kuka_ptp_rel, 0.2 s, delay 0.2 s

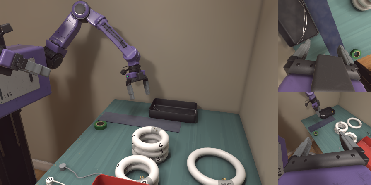R joints 139 77 79 142 104 54 -17, 360 -79 366, 40 74 -53, 91 -37 18, 94. L joints 156 27 -9 105 0 -37 -33, 529 368 133, 29 -16 -94, -46 -89 1, 94. Torso joints 683. Base. Camera 930 -560 573, -37 84 -39, 92 40 0

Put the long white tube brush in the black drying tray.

END
